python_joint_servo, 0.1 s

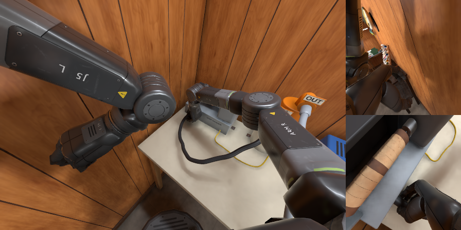R joints 78 20 -103 48 -94 67 -7, 633 -211 863, 55 31 -77, -56 -54 -62, 19, tips 15 29 124, 21 63 127, 4 62 126, -13 58 122, -28 54 109. L joints 142 4 -122 121 -44 106 23, 257 164 1175, 16 38 -91, 41 -86 -29, 50, tips 15 -14 124, 24 -79 125, 6 -80 125, -10 -40 66, -22 -39 60. Torso joints 370. Base. Head -9 46. Camera 69 -11 1464, 69 -11 -72, -16 -99 0
right.servo_j([1.362, 0.358, -1.804, 0.834, -1.642, 1.161, -0.130])
right.gripper.move(0.019)
right.move_thumb(0.015, 0.029, 0.124)
right.move_index(0.021, 0.063, 0.127)
right.move_middle(0.004, 0.062, 0.126)
right.move_ring(-0.013, 0.058, 0.122)
right.move_little(-0.028, 0.054, 0.109)
left.servo_j([2.478, 0.074, -2.131, 2.118, -0.764, 1.855, 0.400])
left.gripper.move(0.050)
left.move_thumb(0.015, -0.014, 0.124)
left.move_index(0.024, -0.079, 0.125)
left.move_middle(0.006, -0.080, 0.125)
left.move_ring(-0.010, -0.040, 0.066)
left.move_little(-0.022, -0.039, 0.060)
torso.move(0.370)
base.move(0.000, 0.000, 0.000)
head.move(-0.159, 0.800)

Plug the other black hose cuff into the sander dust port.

right.servo_j([1.357, 0.422, -1.788, 0.896, -1.669, 1.063, -0.100])
right.gripper.move(0.004)
right.move_thumb(0.023, 0.081, 0.093)
right.move_index(0.019, 0.028, 0.109)
right.move_middle(0.005, 0.044, 0.117)
right.move_ring(-0.012, 0.050, 0.118)
right.move_little(-0.027, 0.052, 0.109)
left.servo_j([2.475, 0.072, -2.132, 2.114, -0.766, 1.857, 0.398])
left.move_thumb(0.015, -0.015, 0.124)
left.move_middle(0.007, -0.080, 0.125)
left.move_ring(-0.010, -0.041, 0.065)
left.move_little(-0.021, -0.039, 0.059)
